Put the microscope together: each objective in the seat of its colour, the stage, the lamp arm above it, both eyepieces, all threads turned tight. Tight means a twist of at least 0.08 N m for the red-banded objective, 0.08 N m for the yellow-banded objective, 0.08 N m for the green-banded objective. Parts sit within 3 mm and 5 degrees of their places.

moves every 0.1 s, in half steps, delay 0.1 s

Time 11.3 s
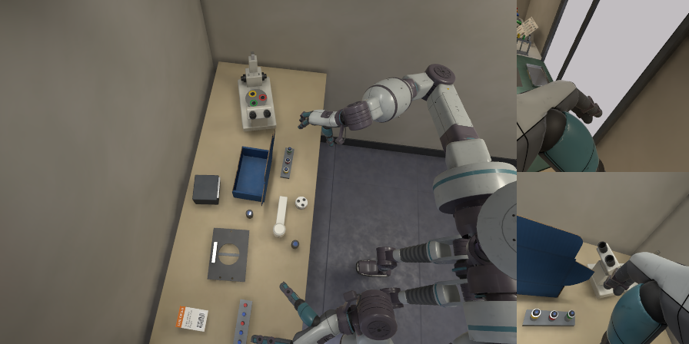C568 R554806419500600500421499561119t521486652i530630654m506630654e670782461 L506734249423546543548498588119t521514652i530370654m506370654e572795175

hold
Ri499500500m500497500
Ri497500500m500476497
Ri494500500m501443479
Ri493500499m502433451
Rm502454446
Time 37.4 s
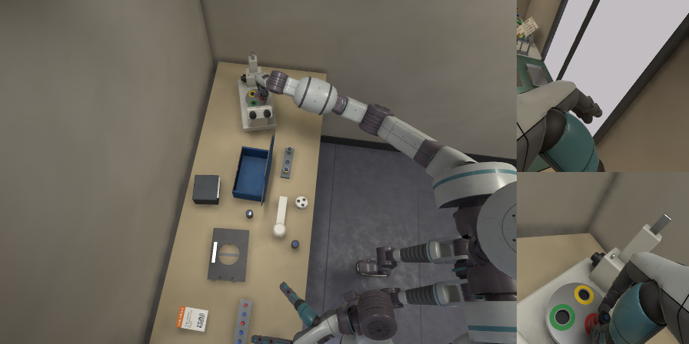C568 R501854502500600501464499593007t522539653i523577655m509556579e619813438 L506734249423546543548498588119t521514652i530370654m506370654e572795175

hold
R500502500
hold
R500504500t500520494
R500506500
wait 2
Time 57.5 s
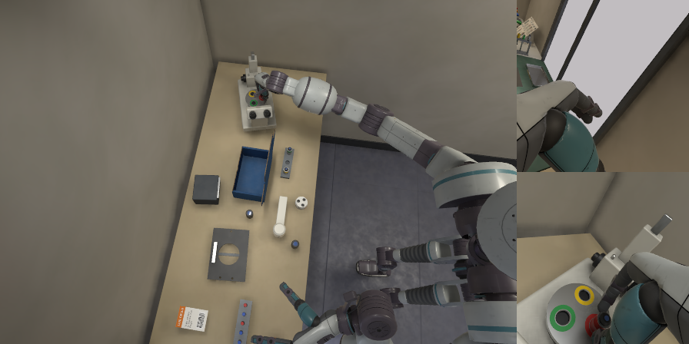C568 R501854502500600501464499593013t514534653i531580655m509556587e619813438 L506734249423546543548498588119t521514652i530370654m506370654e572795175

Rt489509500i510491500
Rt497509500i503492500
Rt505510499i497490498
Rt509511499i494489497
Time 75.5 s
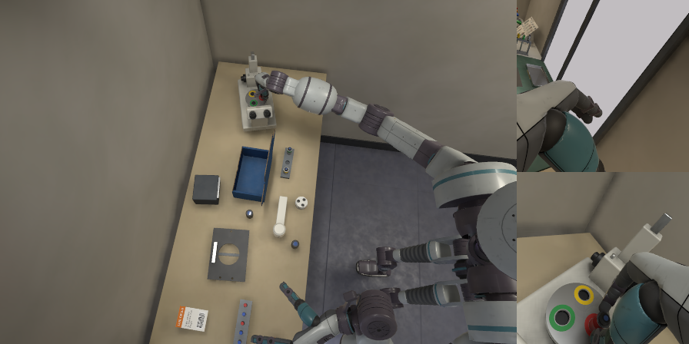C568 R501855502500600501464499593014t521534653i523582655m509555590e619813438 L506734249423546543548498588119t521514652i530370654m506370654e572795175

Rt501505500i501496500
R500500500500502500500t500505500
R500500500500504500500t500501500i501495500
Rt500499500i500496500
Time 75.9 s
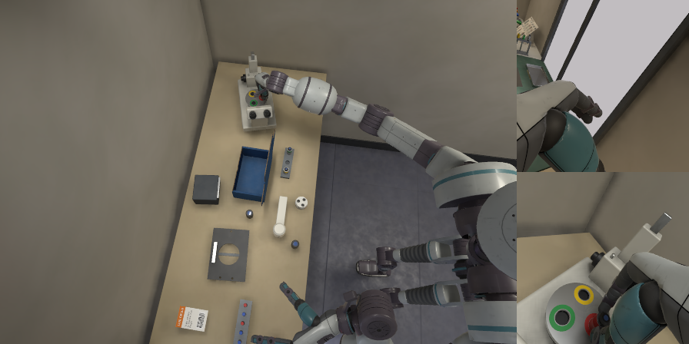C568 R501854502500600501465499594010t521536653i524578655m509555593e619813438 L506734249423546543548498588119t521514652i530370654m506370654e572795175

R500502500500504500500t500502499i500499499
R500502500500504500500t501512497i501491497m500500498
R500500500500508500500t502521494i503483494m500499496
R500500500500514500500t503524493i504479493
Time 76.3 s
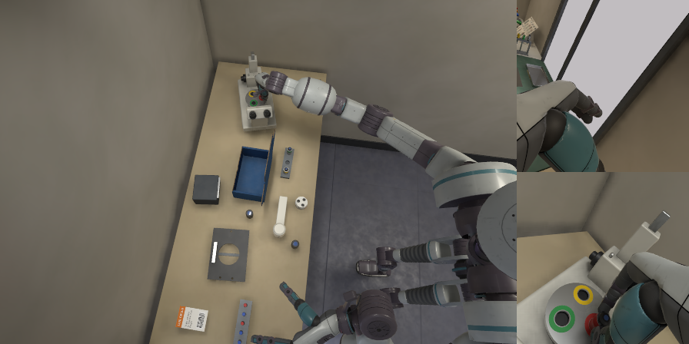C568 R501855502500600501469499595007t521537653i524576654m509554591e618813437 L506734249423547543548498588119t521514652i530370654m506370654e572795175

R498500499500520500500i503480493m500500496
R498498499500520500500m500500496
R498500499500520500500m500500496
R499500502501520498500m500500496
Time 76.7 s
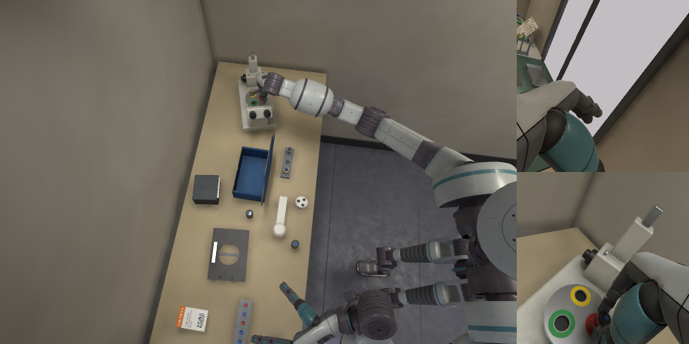C568 R501855502500600501482499598006t518538653i524575654m509554586e614813435 L506734249423547543548499588119t521514652i530370654m506370654e572795175

R500498500501522498500
R500500500500522500500t507523493m500500496
R502500501500516500500
R502498501t510522493m500500497
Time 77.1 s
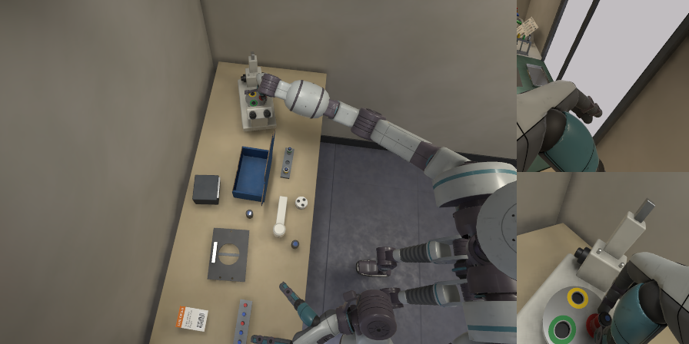C568 R501855502500600501495499600006t516538652i524575654m509554581e610813433 L506734249423547543548498588119t521514652i530370654m506370654e572795175

Rt511523493m500501498
hold
Rt510521494i503483494m500501499
R502500501500498500500t505509498i501492498
R502500501500496500500t499500500i499500500m500499501
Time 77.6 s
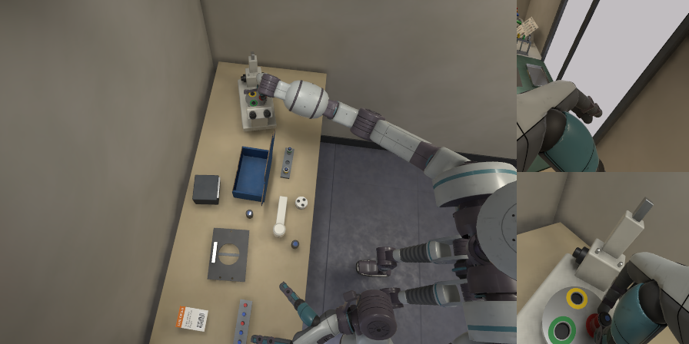C568 R501855502500600501495499600007t516538653i525575654m509556579e610813433 L506734249423546543548498588119t521514652i530370654m506370654e572795175

R502500501500494500500t499499500i499501500m500499501
R502500501500494500500
R502500501500496500500t500499500i500500499
Rt501499500i500501500
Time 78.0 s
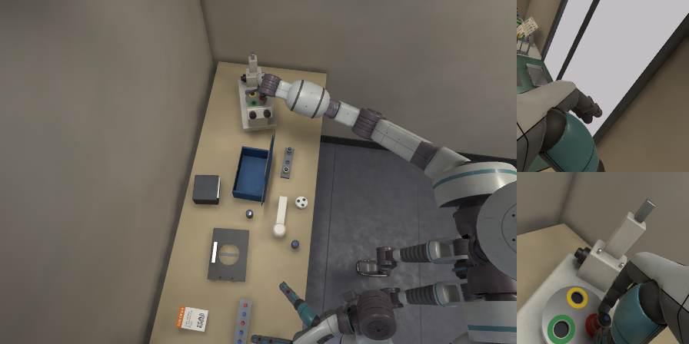C568 R501855502500600501491499600010t516536653i524577654m509555580e611813433 L506734249423547543548498588119t521514652i530370654m506370654e572795175

Rt501495500i499506500m500500502
Rt504494500i499508500m500499507
Rt504496500i499506500m500500507
Rt504500500i500501500m500500508
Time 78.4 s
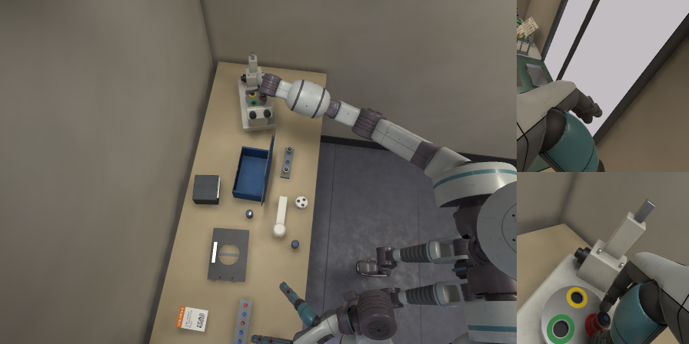C568 R501855502500600501491499600018t519530653i523585654m509554586e611813434 L506734249423546543548498588119t521514652i530370654m506370654e572795175

R500488500t502498500i499503500m500501506
R500470500t501497500i499504500m500500504
R503446497504498506500m499500503
R509428492509498511500
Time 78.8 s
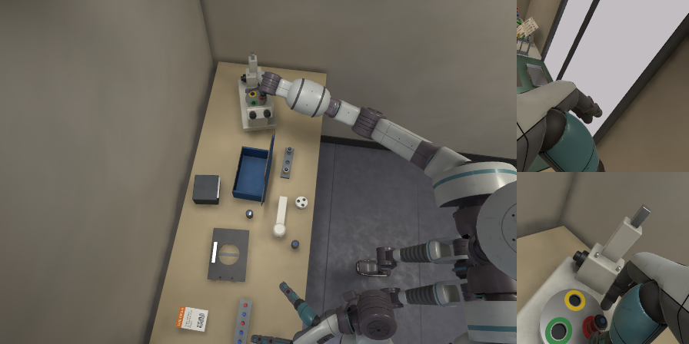C568 R501849502499600502491498600022t521528653i522588654m509554592e612812435 L506734249423546543548498588119t521514652i530370654m506370654e572795175

R522418480513496519500m500500501e568508531
R535414465516494527500e593514538
R549420449519494530500
R557426439521494532500
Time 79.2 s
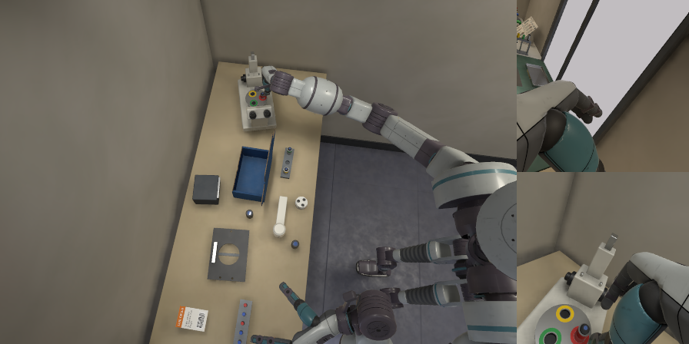C568 R506832496481597514489484598023t521528653i522589654m509554593e629815441 L506734249423546543548498588119t521514652i530370654m506370654e572795175

R560434429519492530500
R562442424518492527500
R561450419519492525500
R561458413517492525500e589526494
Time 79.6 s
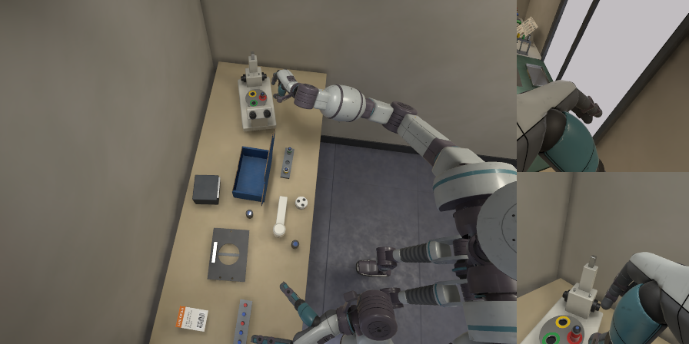C568 R518818481461588526488467594023t521528653i522589654m509554593e651820444 L506734249423546543548498588119t521514652i530370654m506370654e572795175

R557468407514490520500e577526490
R550478403512488515500e563524488
R541498398509488505500e545522486
R529510396505488497500e527516488
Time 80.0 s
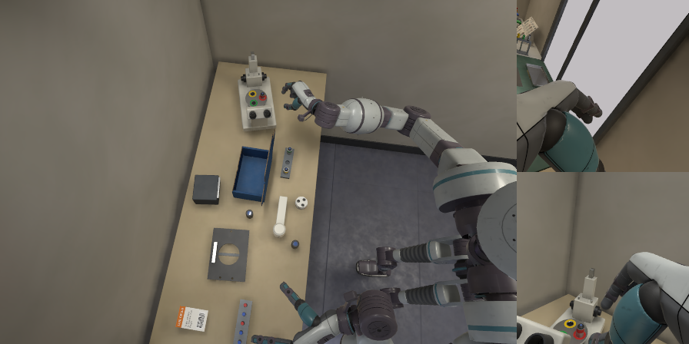C568 R527813461449580530485457589023t521528653i522589654m509554593e664825441 L506734249423546543548498588119t521514652i530370654m506370654e572795175

R519526394499488489500e505512491
R509540398495488484500e488512492
R500550401493488478500e472512490
R495554403491488476500e460514488
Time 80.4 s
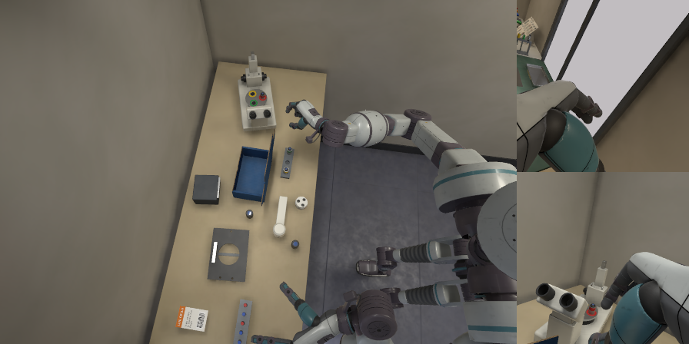C568 R530820440454585525474460588023t521528653i522589654m509554593e663827440 L506734249422546543548499588119t521514652i530370654m506370654e572795175

R492562406488488473500e451518483
R488564409489490471500e446522478
R487568415487490470500e442524472
R487574420486490468500e443526468
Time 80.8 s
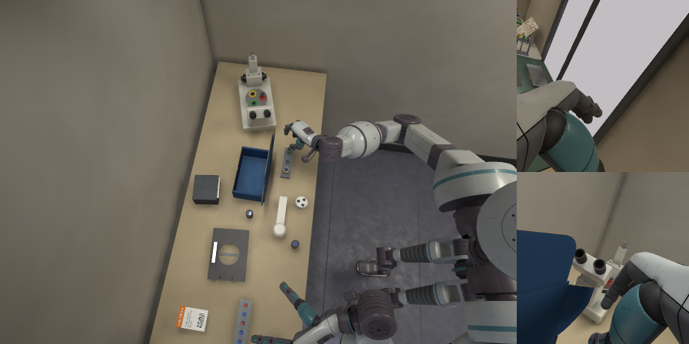C568 R529833421470594516461473588023t521528653i522589654m509554593e653832435 L506734249422546543548499588119t521514652i530370654m506370654e572795175

R488580430486490468500
R486576442485490470500
R489574458486492472500
R493564472489494477500
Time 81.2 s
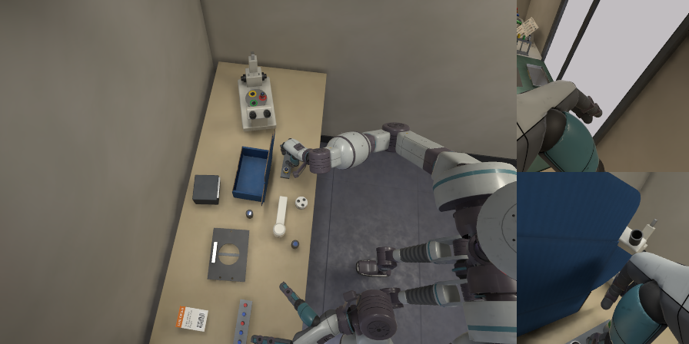C568 R527850408491599505452491587023t521528653i522589654m509554593e643837428 L506734249423547543548499588119t521514652i530370654m506370654e572795175

R494552485491496484500
R496538494493496489500e496504494
R499522497e497498501
hold
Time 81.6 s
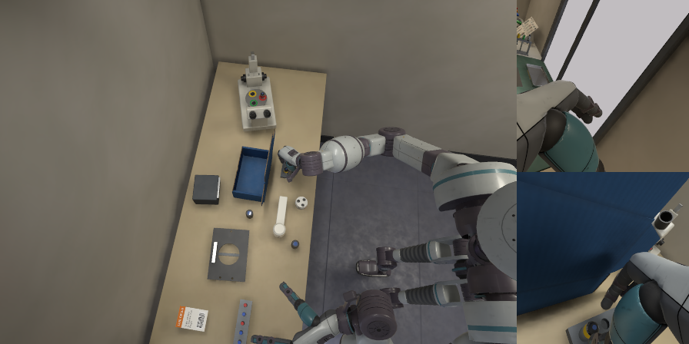C568 R527858406500600500449500586023t521528653i522589654m509554593e642839426 L506734249423546543548499588119t521514652i530370654m506370654e572795175

hold
R500500500500500500500
hold
R500510500
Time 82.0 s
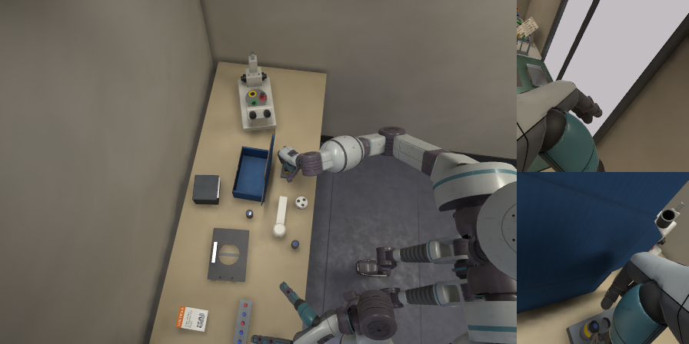C568 R527858406500600500449500586023t521528653i522589654m509554593e642839426 L506734249423546543548498588119t521514652i530370654m506370654e572795175

R502524501
R503536499498500499500
R501538498i500501500
R500532500t500503500i500497500
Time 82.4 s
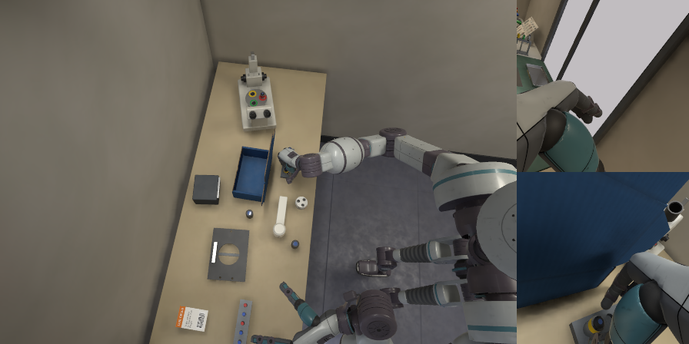C568 R527864406500600499449501586023t521528653i522589654m509554593e644840425 L506734249423546543548498588119t521514652i530370654m506370654e572795175

R500526500t500504500
R500514500i500496500
Rt500503500i500496500
Rt500503500
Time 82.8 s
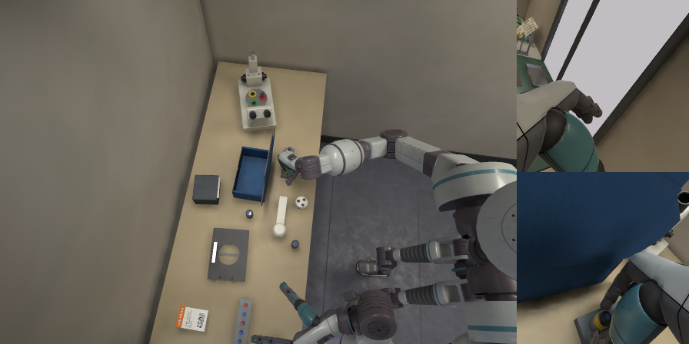C568 R528868406500600499449501586017t521532653i523585654m509554593e645841424 L506734249423546543548498588119t521514652i530370654m506370654e572795175

Ri500496500
Rt500503500i500496500
Rt500503500i500496500
Rt500503500i500496500
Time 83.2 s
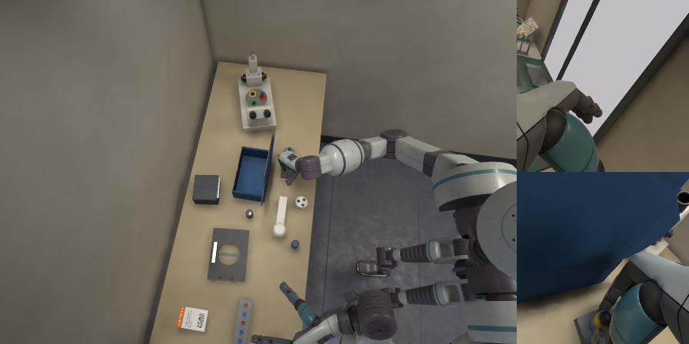C568 R528868406500600499449501586012t521535653i523580655m509554593e645841424 L506734249423546543548498588119t521514652i530370654m506370654e572795175

Rt500503500i500496500
Rt500503500i500496500
Rt500501500i500499500
Rt501505499i501495499m500500498
Rt501509497i502491497m500499496
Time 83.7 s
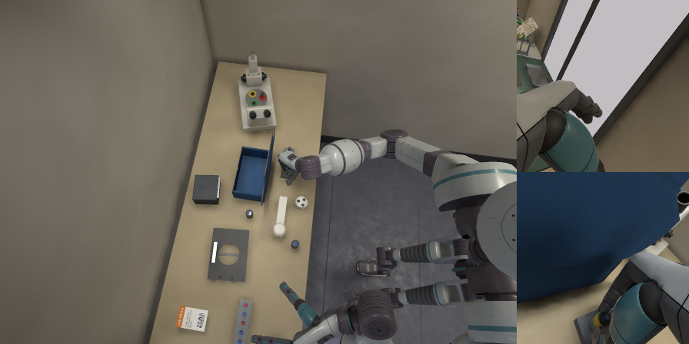C568 R528868406500600499449501586009t521537653i523578655m509554592e645841424 L506734249423546543548498588119t521514652i530370654m506370654e572795175

Rt501511497i502489497
R500488500t501511497i502488497m500500496
R500470500502500501500i501489497m500500496
R501446503509502505500m500500496
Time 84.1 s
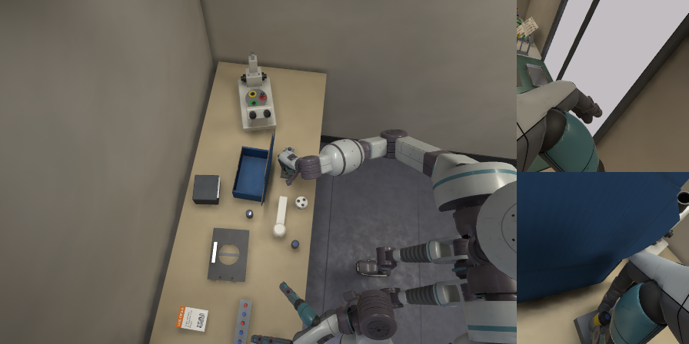C568 R527867406500600499449500586007t521538653i524577655m509554588e644841425 L506734249423547543548498588119t521514652i530370654m506370654e571795175

R504432508520504511500m500500496e491478520
R509420522526506515500e498468531
R511412542530506518500m500500496e505462540
R513414561530506518500e518456546
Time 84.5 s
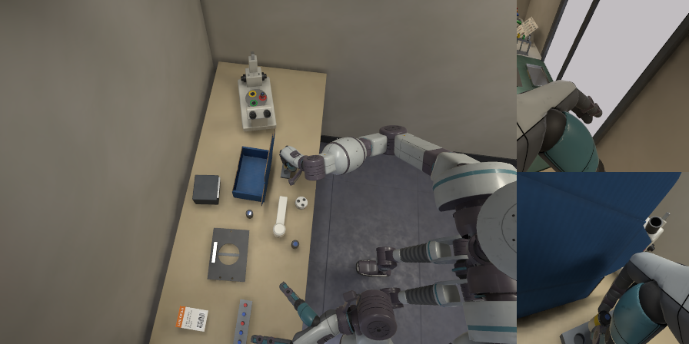C568 R528852409492599514452484586007t521538653i524577655m509554583e644835430 L506734249423546543548498588119t521514652i530370654m506370654e572795175

R512420576528504518500m500501497e527450551
R510428588525504515500e536442555
R510440594520502511500e541440554
R506444599518500510500m500501499e546438551
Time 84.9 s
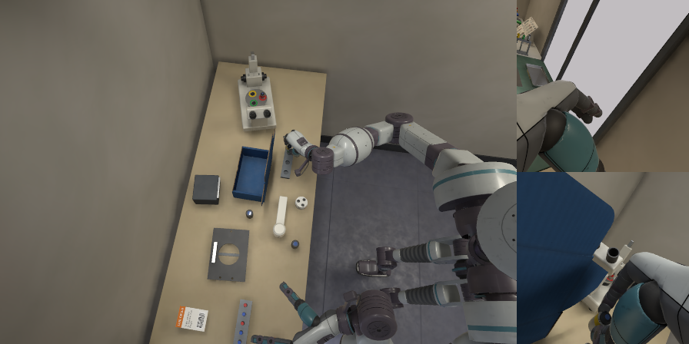C568 R530835426481593532458463583008t521538653i524577655m509555580e651824441 L506734249423546543548498588119t521514652i530370654m506370654e572795175

R505450603516500508500e547438548
R498452607515498507500e542436544
R491456609513496504500e538438538
R482466608512494502500e529442533
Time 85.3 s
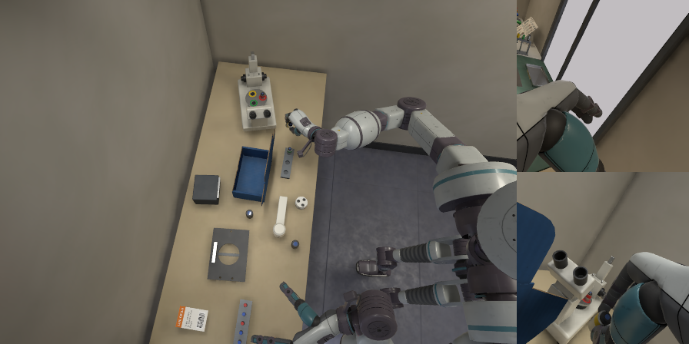C568 R530825448476588542459452577008t521538653i524577655m509556579e659811450 L506734249423546543548498588119t521514652i530370654m506370654e572795175

R472470609511494499500e516446529
R458482606506490494500e499452523
R444490603501488490500e483456518
R432498600494486487500e466464512
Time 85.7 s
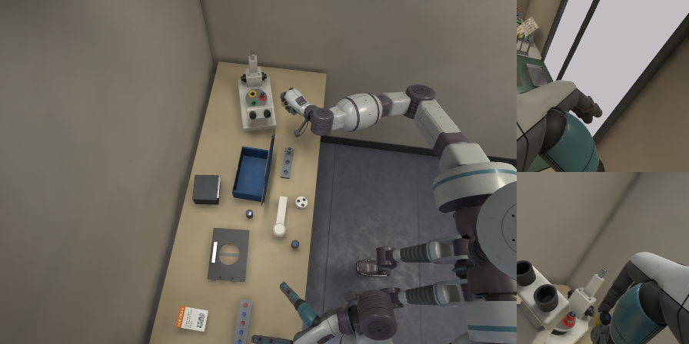C568 R523819470476586545453449572008t521538653i524577655m509556579e659800455 L506734249423546543548498588119t521514652i530370654m506370654e572795175

R425508595488484485500
R424516588487482483500e436512489
R422520581484482484500e414548467
R422530573480482483500e399568449
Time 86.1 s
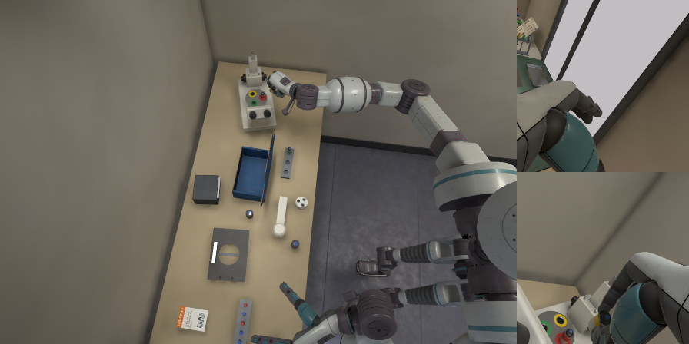C568 R509821490483592536440461570008t521538653i524577655m509556579e646802453 L506734249422547543548499588119t521514652i530370654m506370654e572795175

R422540567478482484500e390552446
R428552558478482484500e388526451
R435564550478480484500e393500460
R446572541477480486500
